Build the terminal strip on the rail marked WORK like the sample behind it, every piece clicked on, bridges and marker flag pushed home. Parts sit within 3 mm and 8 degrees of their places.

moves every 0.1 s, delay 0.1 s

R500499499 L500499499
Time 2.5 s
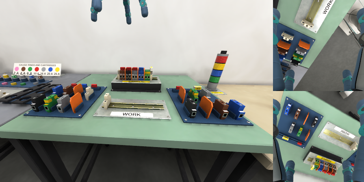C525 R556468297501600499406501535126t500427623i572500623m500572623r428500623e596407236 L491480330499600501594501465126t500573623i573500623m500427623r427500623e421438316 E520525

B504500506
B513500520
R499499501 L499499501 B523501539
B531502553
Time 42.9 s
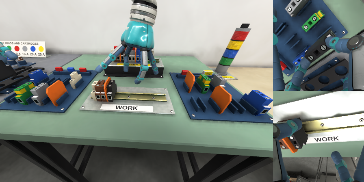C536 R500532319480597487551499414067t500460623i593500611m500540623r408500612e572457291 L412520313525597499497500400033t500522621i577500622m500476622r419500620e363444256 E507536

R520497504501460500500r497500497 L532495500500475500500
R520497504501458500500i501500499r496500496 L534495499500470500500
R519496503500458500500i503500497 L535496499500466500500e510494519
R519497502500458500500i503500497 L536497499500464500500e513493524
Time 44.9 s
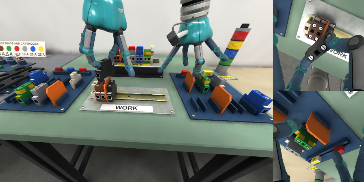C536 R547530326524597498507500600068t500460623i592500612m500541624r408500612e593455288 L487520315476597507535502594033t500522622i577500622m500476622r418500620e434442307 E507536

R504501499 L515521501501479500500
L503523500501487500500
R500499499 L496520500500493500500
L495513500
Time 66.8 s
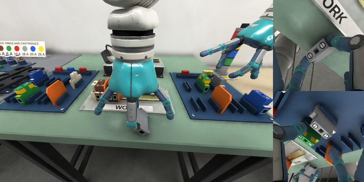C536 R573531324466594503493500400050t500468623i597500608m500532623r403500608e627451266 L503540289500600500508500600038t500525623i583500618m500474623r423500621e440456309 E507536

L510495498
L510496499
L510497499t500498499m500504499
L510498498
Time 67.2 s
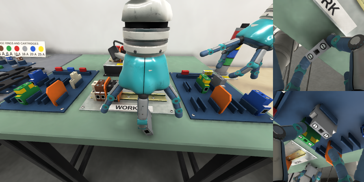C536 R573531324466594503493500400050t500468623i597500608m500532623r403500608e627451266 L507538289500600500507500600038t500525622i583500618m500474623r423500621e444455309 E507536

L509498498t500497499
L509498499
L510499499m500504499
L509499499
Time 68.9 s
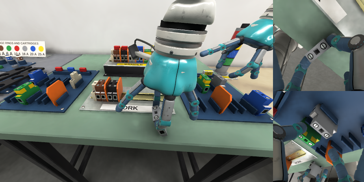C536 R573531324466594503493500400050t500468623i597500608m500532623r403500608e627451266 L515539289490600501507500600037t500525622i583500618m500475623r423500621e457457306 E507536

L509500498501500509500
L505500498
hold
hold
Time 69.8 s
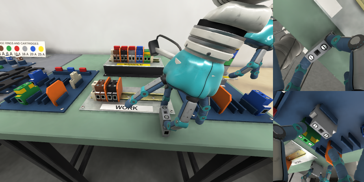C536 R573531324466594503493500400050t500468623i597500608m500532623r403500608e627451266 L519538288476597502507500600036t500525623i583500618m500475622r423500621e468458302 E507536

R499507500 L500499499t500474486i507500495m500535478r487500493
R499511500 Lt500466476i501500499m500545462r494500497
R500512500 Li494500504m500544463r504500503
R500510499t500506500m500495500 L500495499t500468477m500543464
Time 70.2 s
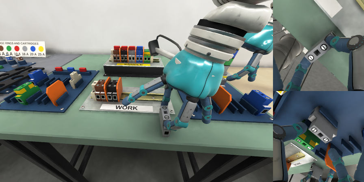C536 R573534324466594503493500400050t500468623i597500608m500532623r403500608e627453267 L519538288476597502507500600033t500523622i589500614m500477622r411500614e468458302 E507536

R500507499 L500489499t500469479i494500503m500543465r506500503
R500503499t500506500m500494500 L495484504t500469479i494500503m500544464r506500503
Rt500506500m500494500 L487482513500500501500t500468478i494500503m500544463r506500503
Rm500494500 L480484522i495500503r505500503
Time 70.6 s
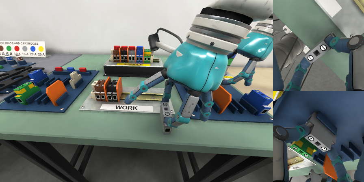C536 R573538324466594503492500400040t500474623i597500608m500527623r403500608e627455267 L518535289476597502507500600033t500523622i581500619m500476622r419500619e466455303 E507536

Rt500508497i499500501m500489496r501500501 L474489529500500502500
R500497499t500520489i497500503m500471483r503500503 L471494532500500503500
R500493499t500527483i494500505m500462473r506500505 L470497532500500504500
R499485499t500524486i493500505m500466479r507500505 L472500531
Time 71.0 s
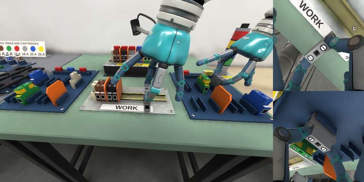C536 R573538324466594503493500400035t500477623i596500609m500525623r404500609e627455267 L508530301473596502507500600033t500522622i577500622m500476622r423500622e456452306 E507536

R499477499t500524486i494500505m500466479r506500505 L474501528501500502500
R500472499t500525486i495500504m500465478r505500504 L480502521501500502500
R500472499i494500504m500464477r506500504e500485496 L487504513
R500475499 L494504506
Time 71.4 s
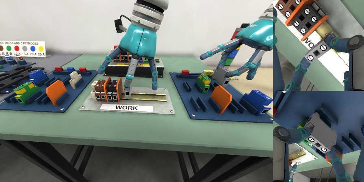C536 R573528324466594503492500400033t500477623i589500615m500524623r411500615e627449265 L497532314470595502507500600033t500522622i576500622m500476622r424500622e446452308 E507536

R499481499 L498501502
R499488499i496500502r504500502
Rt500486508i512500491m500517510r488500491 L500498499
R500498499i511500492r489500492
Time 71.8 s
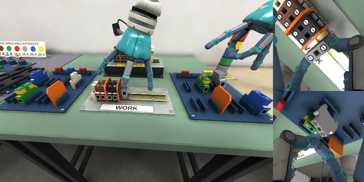C536 R572522324466594503492500400000t500494615i583500618m500502612r417500618e627447264 L496533315469595502507500600033t500522622i576500622m500476622r424500622e446453308 E507536

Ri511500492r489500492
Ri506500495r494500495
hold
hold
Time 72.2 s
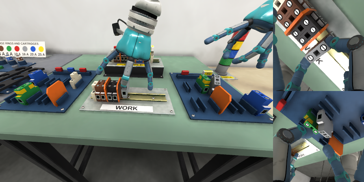C536 R572522324466594503492500400027t500479623i594500610m500520623r406500610e628447264 L495533315469595502507500600033t500522622i576500622m500476622r424500622e446453308 E507536

hold
R497500496502501499500t500495500m500505500 L497502499499500501500
R494503493504502496500t500489500m500511500 L494506500499500503500
R490506488509505492500t500490500 L494507499
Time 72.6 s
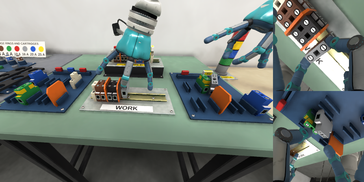C536 R572522324467594504492501400030t500478623i596500609m500521623r404500609e628446264 L495534315469595501507501600033t500522622i576500622m500476622r424500622e446453308 E507536

R487509484514508488500 L497507499
R486511483516509487500 L499508499
R486511485514508488500 L500509499
R491509491509505493500 L500510499
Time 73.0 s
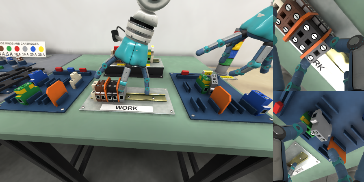C536 R568527318483596524484521404049t500468623i596500608m500531623r404500608e625439264 L493537315467594501507501600033t500522622i576500622m500476622r424500622e446456309 E507536

R496507497505503497500 L500513499
L499513499
L499511499
L499505499
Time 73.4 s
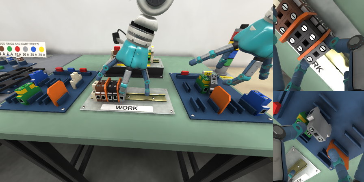C536 R565530316491594533481531407050t500468623i596500608m500532623r404500608e622439267 L494538316467594502507501600033t500522621i576500622m500476621r424500622e447457309 E507536

L499500498
L500497499
L500495499
hold
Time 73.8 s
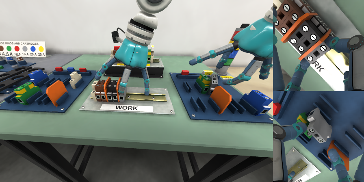C536 R565530316491594533481531407050t500468623i596500608m500532623r404500608e622439266 L493538315467594501507501600033t500522621i576500622m500476622r424500622e446456309 E507536

R500499499
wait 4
R500499498
hold
R501499498
hold
hold
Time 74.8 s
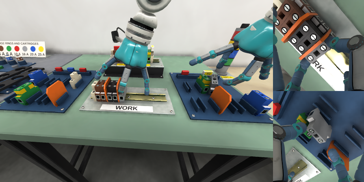C536 R565530316491594533481531407050t500468623i596500608m500532623r404500608e622439266 L493537315467594501507501600033t500522621i576500622m500476622r424500622e446456309 E507536

hold
R498504501 L500498499t500482491m500528486
R497509502 Lt500501500m500501500
R496511503 L500499499t500501500m500499500
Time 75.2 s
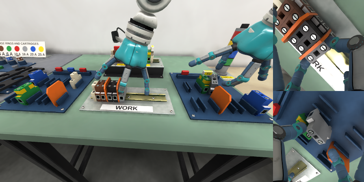C536 R565532317491594533481531407050t500468623i596500608m500532623r404500608e622439267 L493538315467594501507501600034t500523622i576500622m500476622r424500622e446456309 E507536

R497509503 L500498499t500502500m500498500
R498507502 L500492499t500503500m500497500
R498505501t500505500m500496500 L499484498
R499501501t500506500m500490500 L492473497
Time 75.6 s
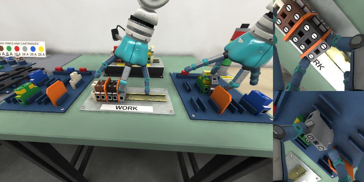C536 R564536318491594533481530407050t500468623i596500608m500532623r404500608e620443270 L494535315467594501507501600041t500526622i576500622m500472623r424500622e446455309 E507536

Rt500506500m500495500 L483465496500500501500t500502500i508500496m500498500r492500495
R500498500t500506500m500495500 L469468495t500503501i512500493m500498500r488500493
Rt500507498m500491497 L457477493500500501500t500506501i514500491m500495500r486500491
Rt500520490i496500503m500471484r504500503 L450487492500500502500t500513501i513500491m500487500r489500493
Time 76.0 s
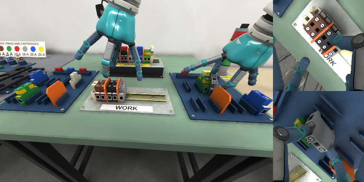C536 R564536318491594533481531407038t500475624i596500608m500526624r404500608e620443270 L484523314466594502507501600046t500529622i584500618m500470623r416500617e437446308 E507536

Rt500530480i495500504m500458468r505500504 L448495492501500502500t500517500i510500493m500483500r491500493
R500495499i495500504m500459469r505500504 L448502492501500502500t500514500i506500495r494500495
R500490499t500528482i495500504m500460471r505500504e499492498 L449508492
R501483499t500528482i495500504m500459470r505500504e500487495 L454512493500500502500i502500498m500496500r497500498
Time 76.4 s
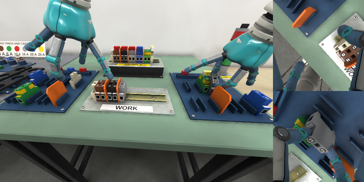C536 R564535318491594533481530407033t500477622i592500612m500524622r408500612e620443270 L461522311464593503507500600078t500546623i594500610m500455623r406500610e417442305 E507536

R502478499t500529481i495500504m500457467r505500504 L461514493i502500498
R502477498i494500504r506500504 L476513495
R502478498 L488511497
R502482499i494500503r506500503 L495506499
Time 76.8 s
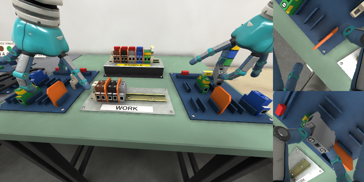C536 R565527318491594533481531407033t500477622i586500617m500524622r414500617e621438267 L447528309463593503508500600081t500547623i593500611m500453623r404500608e404444301 E507536

R501488499i494500503r506500503 Li502500498
R500493499i494500503r506500503
Ri494500503r506500503
Li502500498
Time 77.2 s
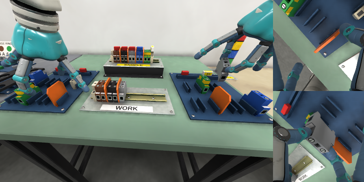C536 R565523318491594533481531407033t500477622i579500620m500524622r421500620e622435265 L446530308463593503507500600082t500547623i592500612m500453623r404500608e403445301 E507536

hold
R499499499 L500499499i504500496
R494499499 L500504499
R486500499499499501500 L500510500
R474502498498497502500e485501514 L500512500e505506503
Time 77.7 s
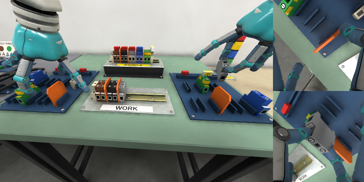C536 R564523318491594533481531407033t500477622i576500622m500524622r424500622e621435266 L446531309463593503508500600082t500547623i592500612m500453623r404500608e403446301 E507536

R463504497496496504500e478502519 L500512500
R456504497495495505500 L500509499
R452505497494494506500 L499506499t500496500m500504500
R452505497493493507500 Lt500488500m500512500
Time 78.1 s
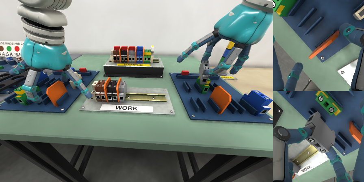C536 R549525317485595527485525404033t500477622i576500622m500524622r424500622e613436273 L447536309463593502507500600082t500547623i592500612m500453623r404500608e405448303 E507536

R452505497492492507500 Lt500488500m500512500
R452506497492492507500 Lt500488500m500512500
R451506497492492506500 Lt500496499m500507499
R452506497493493506500 L500499499t500483495i502500498m500524492r503500502
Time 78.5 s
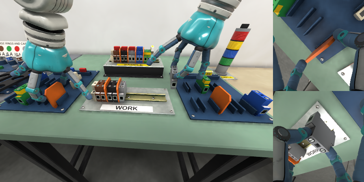C536 R528528316473595513494512401033t500477622i576500622m500524622r424500622e602444282 L446537309463593503507500600059t500535623i592500612m500463623r404500608e405449303 E507536

R453507497494494505500 Lt500470486i499500500m500541478r505500504
R457508497494495504500e468518512 Lt500463479i497500502m500547467r505500504
R462508497496496503500 Lt500465480i497500502m500546470r505500504
R474507497498498502500 Lt500466482i498500502m500545472r505500504
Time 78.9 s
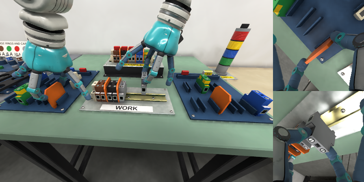C536 R507532315465594500503501400033t500477622i576500622m500524622r424500622e588453289 L446537309463593503507500600051t500532622i589500615m500467622r407500611e405449303 E507536

R485505498 Lt500468483i499500501m500544473r505500504
R494502499 L501497499t500469484m500543474r506500504
L500495499t500469485m500543475r506500504
L500494499t500470485m500542476r506500504
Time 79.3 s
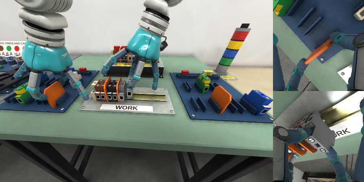C536 R499535314464593498505499400033t500477622i576500622m500524622r424500622e581456290 L446536309463593503507500600051t500531622i585500617m500467622r413500616e405449303 E507536

L500495499i499500500r506500503
L500496499
hold
Li496500502r504500502
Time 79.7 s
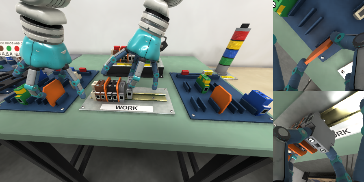C536 R499535314464593498505499400033t500477622i576500622m500524622r424500622e582456290 L446535309463593503508500600051t500531622i584500618m500467622r420500620e405448302 E507536

Li494500503r504500502
hold
Li495500502
Li496500502
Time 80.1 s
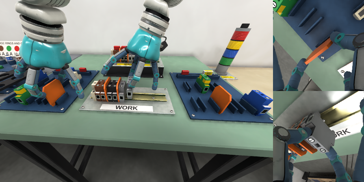C536 R499535314464593498505499400033t500477622i576500622m500524622r424500622e582456290 L446534309463593503507500600051t500531622i579500620m500467622r424500622e405448302 E507536

R500498500
hold
hold
hold
R496501499499499500500
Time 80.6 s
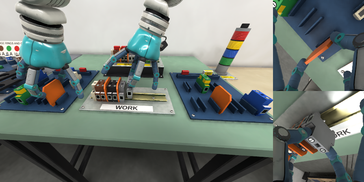C536 R499535314464593498505500400033t500477622i576500622m500524622r424500622e582456290 L446534309463593503507500600051t500531622i576500622m500467622r425500622e405448302 E507536

R493503498
R494505498
R497507499
R499509499
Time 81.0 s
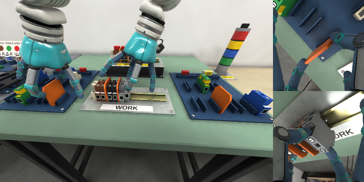C536 R497537314464593497506499400033t500477622i576500622m500524622r424500622e580458291 L446534309463593503507500600051t500531622i575500622m500467622r425500622e405448302 E507536

R500509500
R501510499
R501513499
R501513499t500531479m500456465
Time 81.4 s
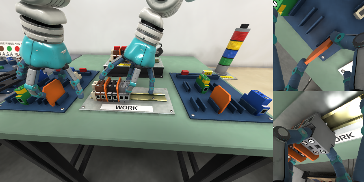C536 R497539314463593497506499400033t500478621i576500622m500524622r424500622e579460292 L446534309463593503507500600051t500531622i575500622m500467622r425500622e405448303 E507536

R501512499t500532478m500455464
R500506499m500455463
R500500499
R500497499
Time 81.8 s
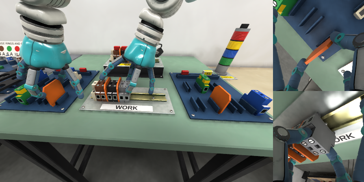C536 R497539314463593497506499400033t500478621i576500622m500524622r424500622e579460291 L446535309463593503507500600051t500531622i575500622m500467622r425500622e405448303 E507536

R500496499
R500495499
hold
R500496499
hold
Rt500526484m500462474
R500497499t500510496m500485494
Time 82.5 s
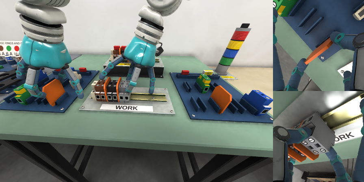C536 R497538314464593497506499400033t500478622i576500622m500524622r424500622e579459291 L446534309463593503507500600051t500531622i575500622m500467622r425500622e405448302 E507536

R500498499t500499500m500501500
R500499499t500498500m500502500
R500498499t500497500m500502500
R500492499t500497500m500503500
R503485499 L500498499
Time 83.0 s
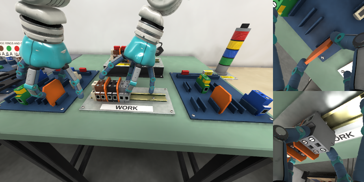C536 R497538314464593497506499400040t500474622i576500622m500527623r424500622e579459291 L446534309463593503507500600051t500531622i575500622m500467622r425500622e405448302 E507536

R514478497 L500492499
R527475494t500498500i509500495m500502500r491500495 L500483499
R540479492500501499500t500497500i512500494m500502500r488500494 L501470499
R548486491500502499500t500497501i512500493r488500493 L506462500
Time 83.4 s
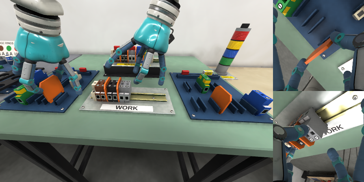C536 R505529313464593497505499400045t500472622i579500620m500530623r421500620e586453289 L446530309463593503507500600051t500531622i575500622m500467622r425500622e404446301 E507536

R551491491500502499500i511500492r489500492 L523469501e516481501
R552495491500502499500i505500496m500501500r495500496 L541480503
R552497491500503499500t500499500i505500496r495500496 L551488504500500500500
R552498491500503498500i505500496r495500496 L552492503
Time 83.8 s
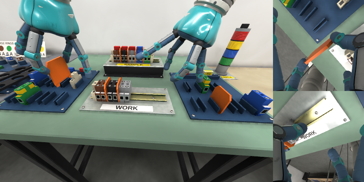C536 R528526309465594498502499400049t500469623i589500615m500531623r411500615e605448282 L459518310463593503508500600051t500531622i575500622m500467622r425500622e411439302 E507536

R551499490501503498500e536493473 L551494503500500499500
R551500491501503498500 L551496504
R552501491500502498500i503500497r497500497 L551499504501499499500
R552503491500502499500i503500497r497500497 L551503504
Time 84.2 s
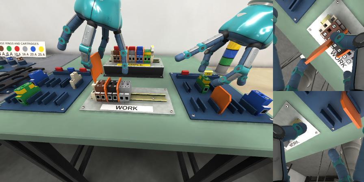C536 R550526306467594501497500400050t500468623i592500613m500531623r408500612e622446270 L481517312463593502507500600051t500531622i575500622m500467622r425500622e431440306 E507536

R551504491500503499500 L550509504500500499500
R550504491r494500495 L545515504500501498500
R546505492500501499500 L526525503
R540505493500501499500e515500475 L507532502
